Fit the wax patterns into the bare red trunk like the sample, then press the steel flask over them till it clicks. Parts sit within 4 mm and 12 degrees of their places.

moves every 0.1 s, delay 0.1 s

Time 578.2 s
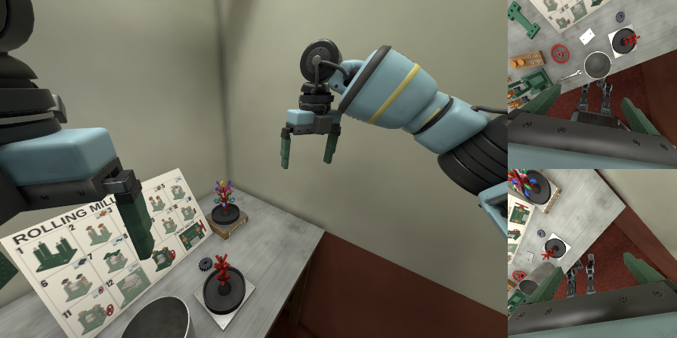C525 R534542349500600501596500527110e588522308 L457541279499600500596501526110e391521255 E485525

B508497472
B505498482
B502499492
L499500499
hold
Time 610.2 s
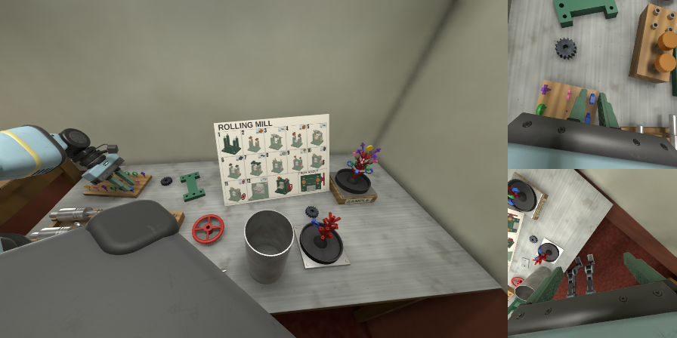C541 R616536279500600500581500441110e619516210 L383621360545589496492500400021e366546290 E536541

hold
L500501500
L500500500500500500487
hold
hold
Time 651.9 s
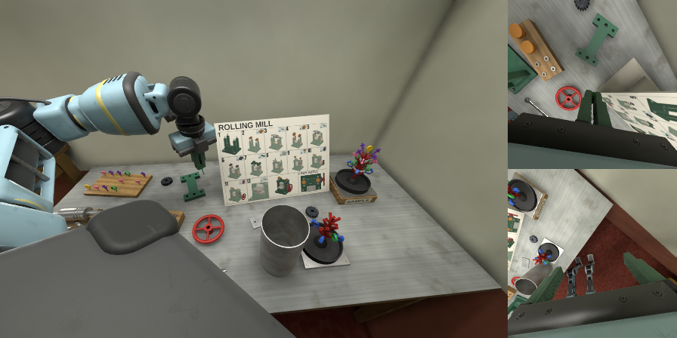C541 R616536279500600500581500441110e619517210 L466587350495600505577501563006e395537325 E536541

L570503484494514495500e549484527
L570503484493514495500
L569504483493515495500
L569504483493515495500
L569505483493514496500e561496513
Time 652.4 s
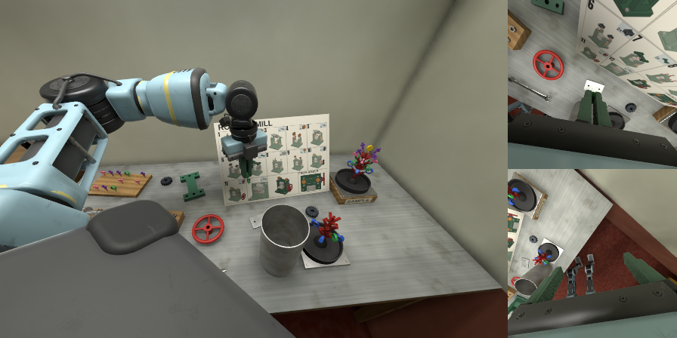C541 R616536279500600500581500441110e619516210 L498588343502600494590501543006e417531336 E536541

L569505484493514497500
L568504484493514497500
L567505483493514497500
L563507482493514498500e564507493
L557511480494512498500
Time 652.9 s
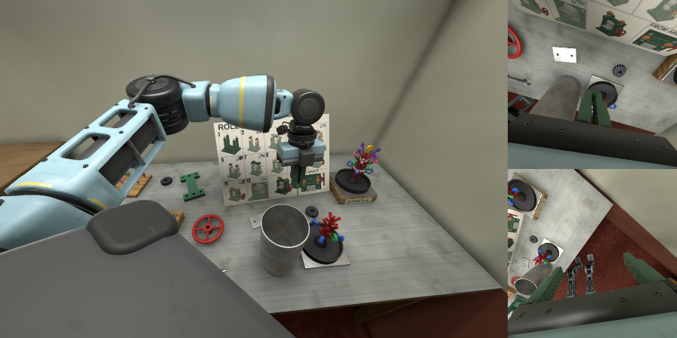C541 R616536279500600500581500441110e619516210 L534591334503598480598501518006e452533340 E536541

L541516479496508499500
L524521478498504499500
L510518483499502499500
L503513489
L501506496
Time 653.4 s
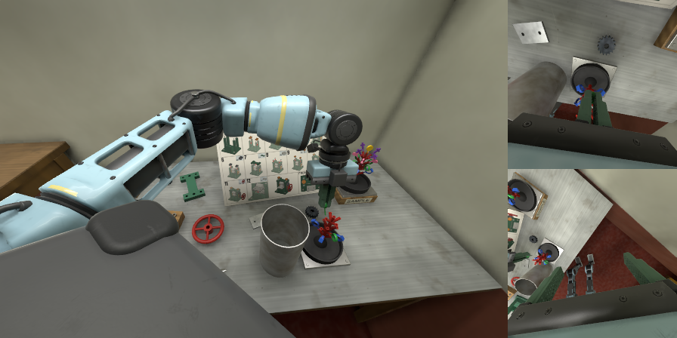C541 R616536279500600500581500441110e619516210 L550600323502597474600500507006e472539336 E536541

L500502499
hold
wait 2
L499502499501500500500
L499503498501500501500
L499503498
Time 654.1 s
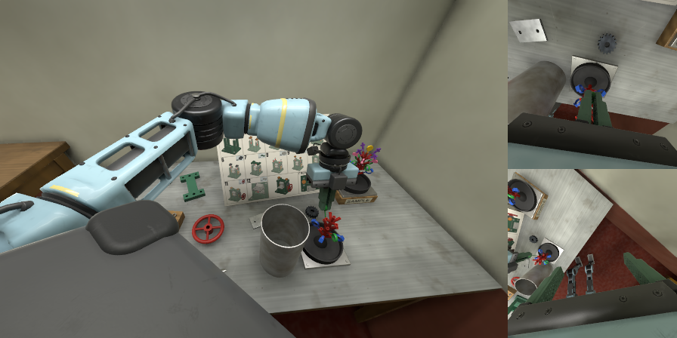C541 R616536279500600500581500441110e619516210 L550601322502597475600500507006e472539336 E536541

L500503498
L500504497
L500504497
L500503498
L501502498
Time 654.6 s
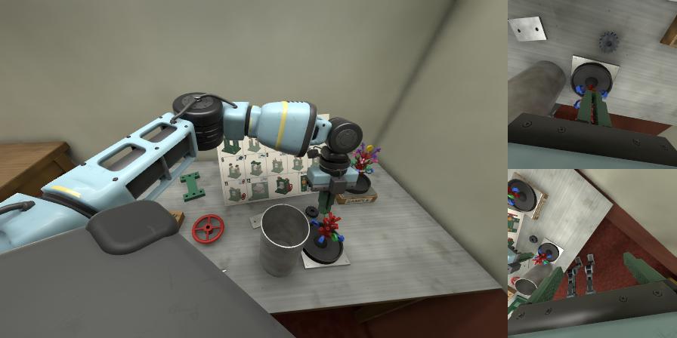C541 R616536279500600500581500441110e619516210 L550602321501597475600501507006e472540336 E536541

L501502498
L500502498
L500502498
L500503497
L500504496
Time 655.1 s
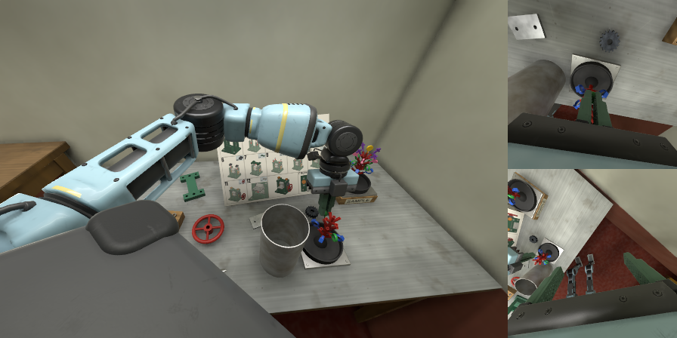C541 R616536279500600500581500441110e619516210 L550603320501597475600501507006e472540336 E536541

L500504496
hold
L500501500
hold
hold
L500501500501500500519
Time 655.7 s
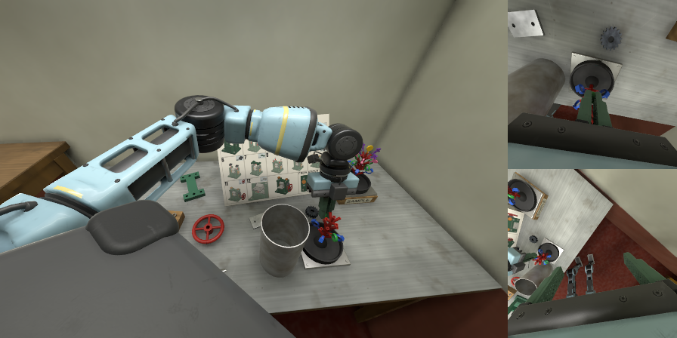C541 R616536279500600500581500441110e619516210 L550605319501597475600501507006e473541336 E536541

hold
hold
hold
L500497503
L500491507
L497484514
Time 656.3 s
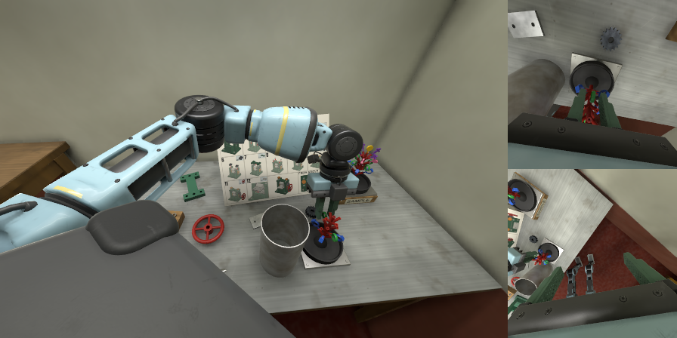C541 R616536279500600500581500441110e619516210 L550605319501597476600501507025e473541336 E536541

L494476521500499500500e492485501
L479477524502495500500
L457486521505491501500
L439497516506487502500
L433499513507486501500e432492508
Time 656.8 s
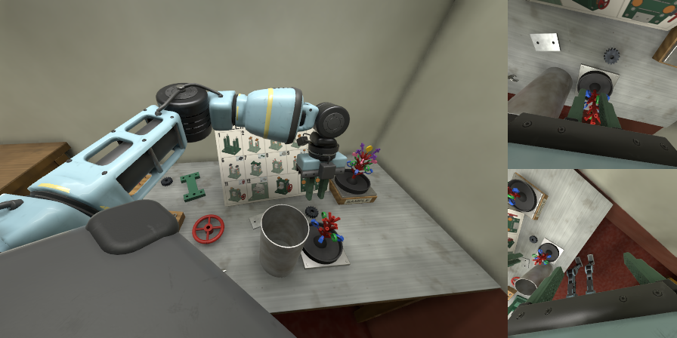C541 R617537279500600500581500441110e619517210 L540596329502598479599501514025e462535338 E536541

L431500512507485502493e431493502
L430501512507485503500e434496496
L431500513507485503500e433497490
L430501513507485504500
L430500514507485505500
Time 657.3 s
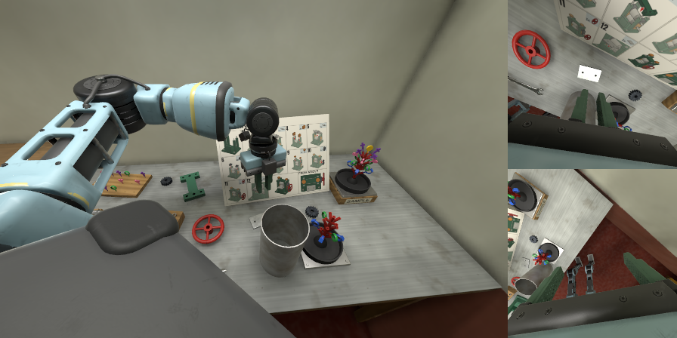C541 R617536279500600500581500441110e619517210 L500596337503600495590500543018e418533336 E536541

L430501515506485505500
L430500517506485505500
L430501518506485505500
L431500519506485506500
L431500521505485506500
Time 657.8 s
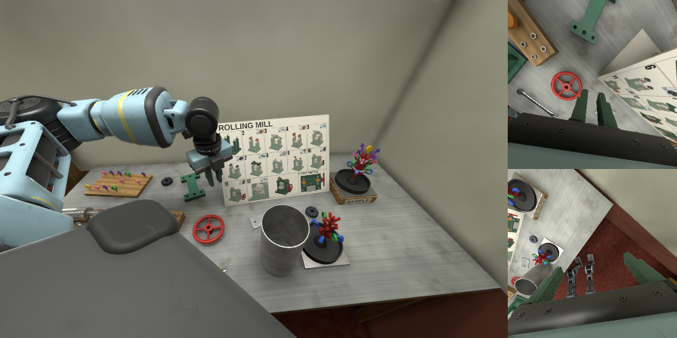C541 R617537279500600500581500441110e619517210 L463596345495600506575500566018e389541321 E536541

L431500522505485507500
L431500523505485507500e472516468
L432500525505485507500e478516471
L432499526504485507500e484515476
L433498528504485508500e489511482
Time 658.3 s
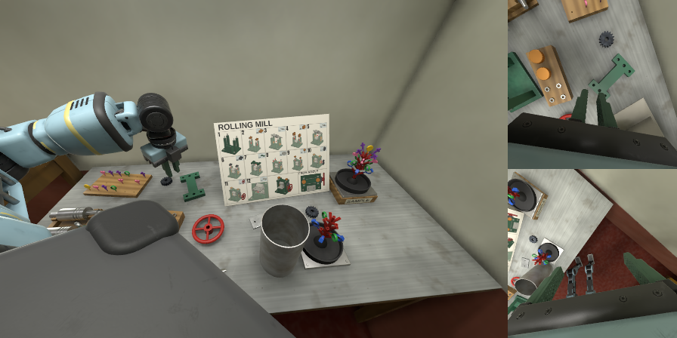C541 R616536279500600500581500441110e619516210 L426595357481597511553501585018e374548304 E536541

L433499529504485508500
L434500529503485508500
L433500529502485508500
L434500530503485508500
L435503529503485508500
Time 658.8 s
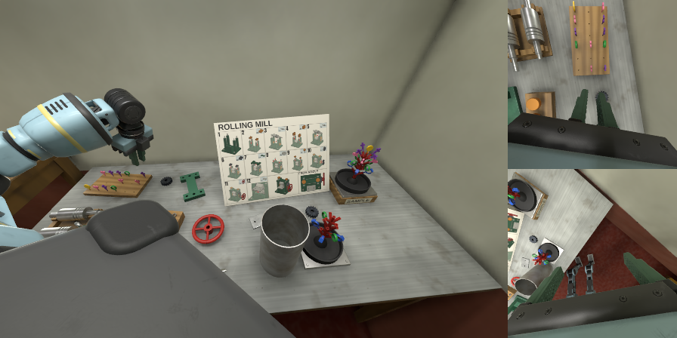C541 R616536279500600500581500441110e619516210 L394595370467594509530502595018e371550300 E536541

L441514526502487508500
L451530523501489507500
L466539517501492505500
L483540510
L494533505501499501500
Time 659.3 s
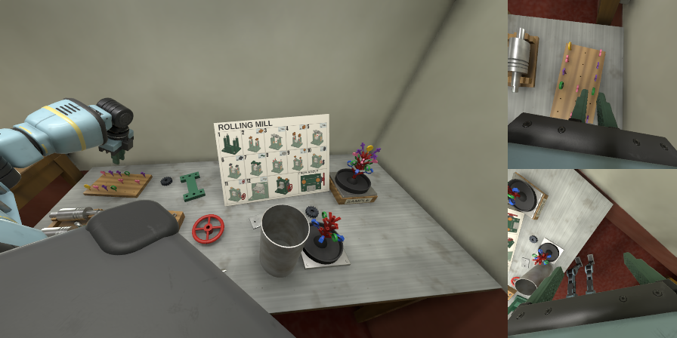C541 R616536279500600500581500441110e619516210 L365608382454589502507502600018e376548306 E536541

L499523502
L500513501
L501505501
hold
hold
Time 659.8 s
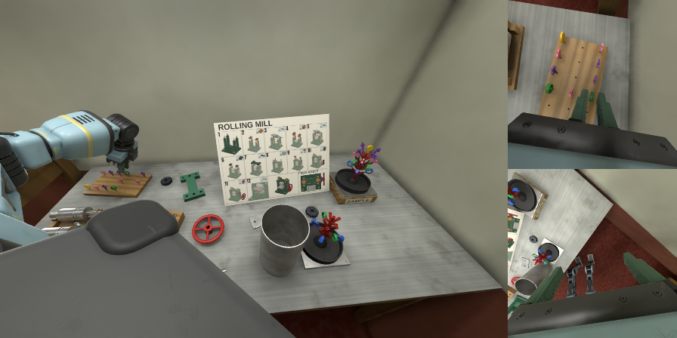C541 R616536279500600500581500441110e619516210 L364617383454589503507501600018e377548308 E536541

hold
L500504500
L500508501
L500511501
L500512501
L500510500
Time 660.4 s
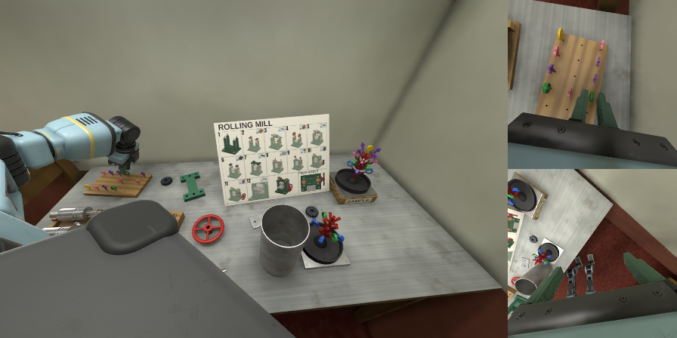C541 R616536279500600500581500441110e619516210 L364619383454589503507501600018e377548309 E536541

L500506500
L500503500
hold
hold
L500500500500500500482
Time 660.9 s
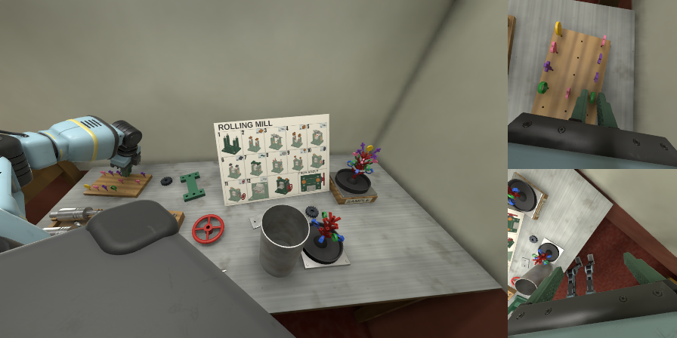C541 R616536279500600500581500441110e619516210 L364623383454589503507501600018e378548310 E536541

hold
hold
hold
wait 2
L500493500
L500485500
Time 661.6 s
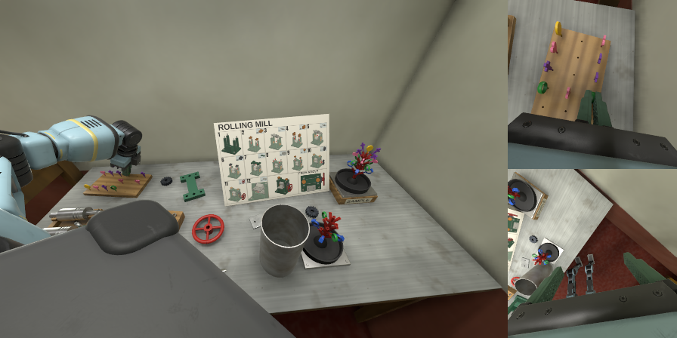C541 R616536279500600500581500441110e619516210 L364622383454589502507501600006e378548310 E536541

L500474499
L501464499
L507453497499503500500
L517448495499507499500
L534454490499514497500
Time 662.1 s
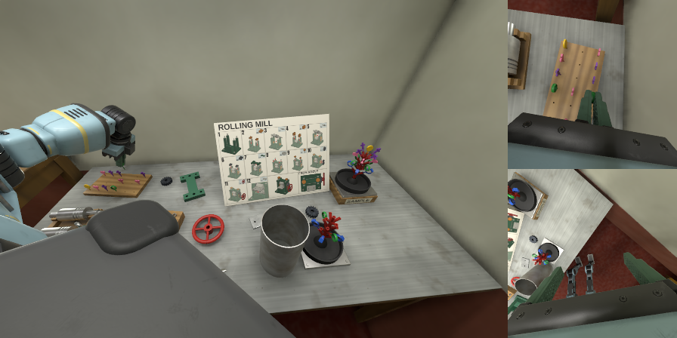C541 R616536279500600500581500441110e619516210 L366607383454589503509501600006e375547306 E536541

L549465485499520495500
L560479482498524494500e494504489
L564490480497526494500e498504494
L567495479496527494500e499502498
L568496479496528494500e503499504
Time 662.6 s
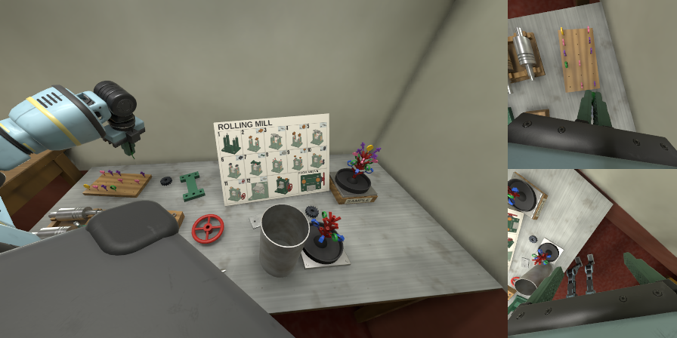C541 R616536279500600500581500441110e619516210 L395590374467593517548501588006e371548300 E536541

L568497479495528494500e506498509
L568496478495527495500e509496514
L568496478495527495500
L568497477494527496500
L568497477493527496500
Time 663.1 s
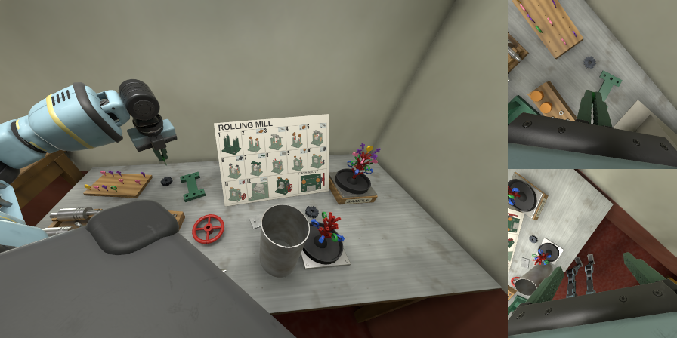C541 R617536279500600500581500441110e619517210 L427588364483596522582501558006e375547306 E536541

L567496476493528497500
L567496476493528497500
L566495476493527498500
L566495476493526499500e542484533
Re500500499 L565495476493527500500e548482531
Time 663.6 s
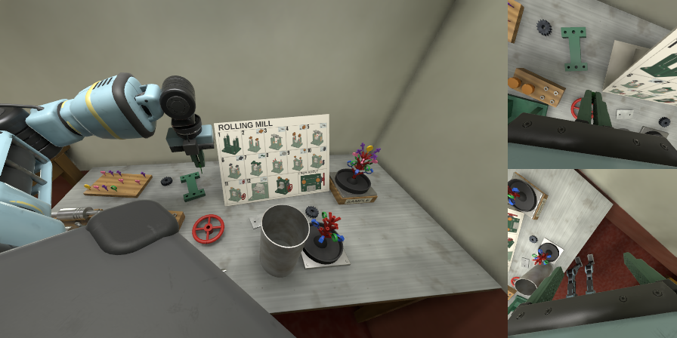C541 R617536279500600500581500441110e619517210 L462585352497599514599501511006e390540322 E536541

L564494476493527500500e552483528
L563495476493527501500e557486526
L564494476493526501500e561486522
L563495476494526502500
L562495477495527503500
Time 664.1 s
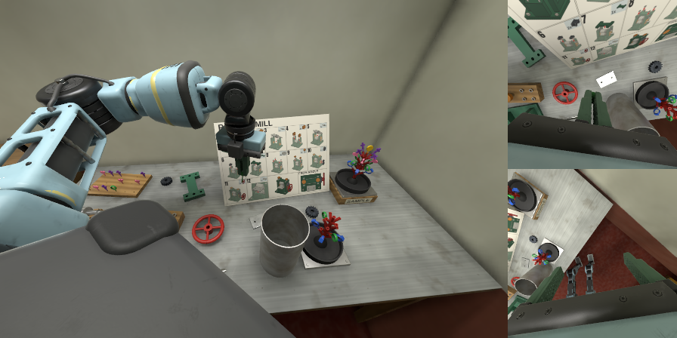C541 R616536279500600500581500441110e619516210 L496582339500600501592501462006e419531336 E536541

L562496477495527503500
L562497477495526504500e572496499
L562497477495526504500e572496492
L561499477496527505500e573499485
L561501477497527505500e575501477
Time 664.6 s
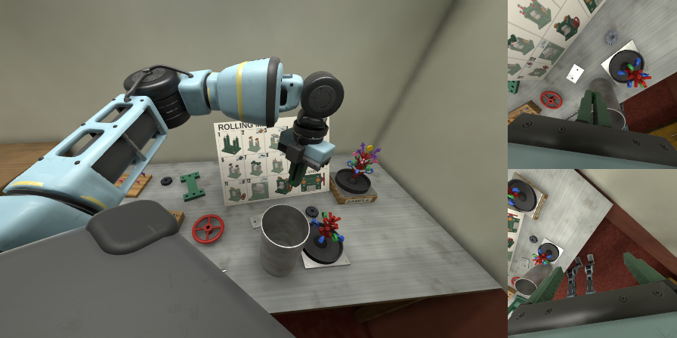C541 R616536279500600500581500441110e619516210 L533580325490599493559500419006e466529336 E536541

L561505478497526505500e575504469
L560509479498526505500e571507461
L550524482499523505500e560516461
L539534485500519504500e547519464
L518538491500513502500
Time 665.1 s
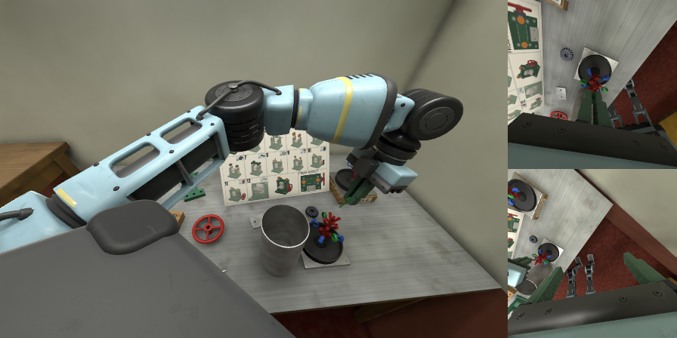C541 R616536279500600500581500441110e619516210 L561585315477597495520500402006e496532321 E536541

L499533495500507501500
L490524499500503500500
L491515500
L495506500
L498502500
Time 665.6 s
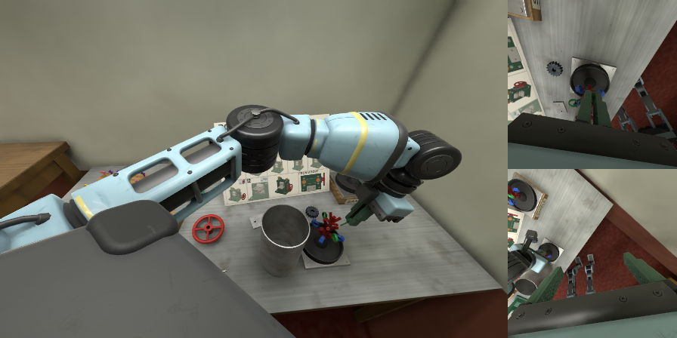C541 R616536279500600500581500441110e619516210 L563600312474597498507500400006e500540319 E536541

hold
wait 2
L499501501
L498502501
L497503501
L497503501
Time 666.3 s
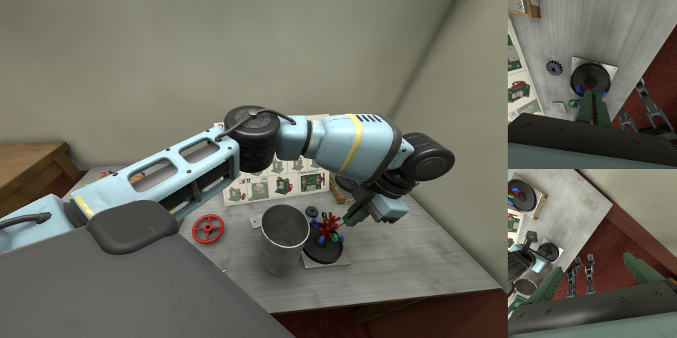C541 R616536279500600500581500441110e619516210 L562601312474597498507500400006e499541319 E536541

L497503500
L497503500
L498503500
L498502500
L498502500
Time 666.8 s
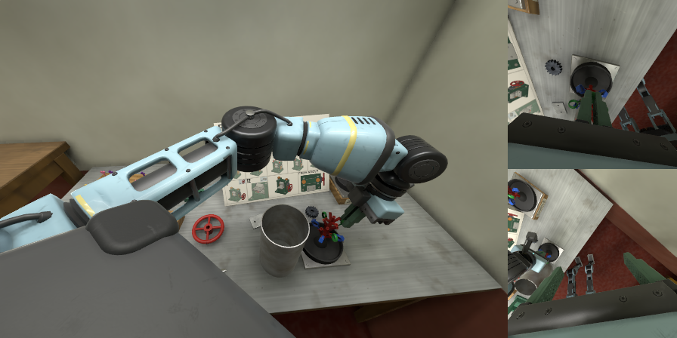C541 R616536279500600500581500441110e619516210 L561602312474597498507500400006e498541320 E536541

L498502500
L498503499
L497503500
L497504500
L497504500500499500500
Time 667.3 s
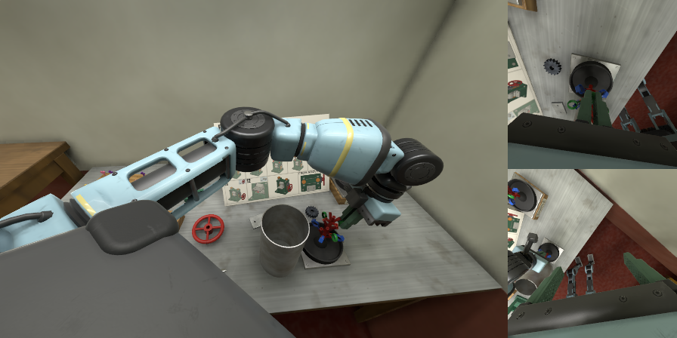C541 R616536279500600500581500441110e619516210 L559604312474597498507500400006e497542321 E536541

hold
L499501500
hold
hold
L499501500500500500519
hold
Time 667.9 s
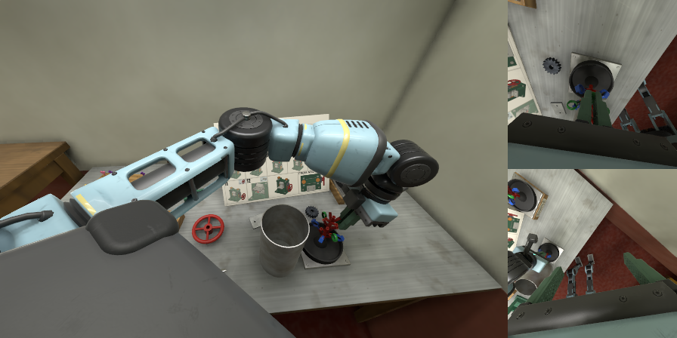C541 R616536279500600500581500441110e619516210 L558605312474597498508500400013e496543322 E536541

L500500500
hold
L503497500
L507492500
L513483502
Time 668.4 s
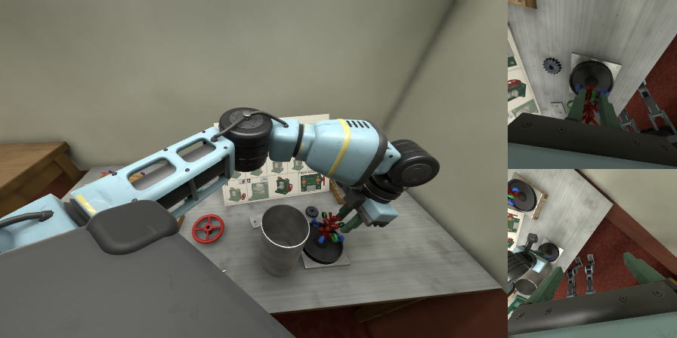C541 R616536279500600500581500441110e619516210 L559604312474597498508500400025e496542322 E536541

L517474504
L504470511500501498500e500482499
L478471522501501496500e469480523
L455475532501501494500e444482539
L445478533500501493500e434484539
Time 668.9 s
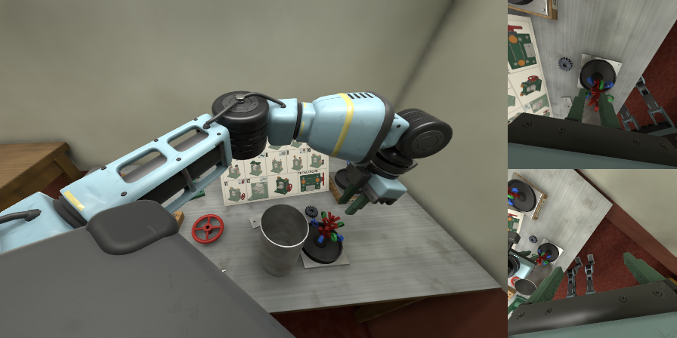C541 R616536279500600500581500441110e619516210 L554589321480598499507500400025e488534327 E536541

L441482530500501493493
L439488525500501493500
L437493522500502493500
L435496520500502493500e423501512
L434499517500501493500e421502504
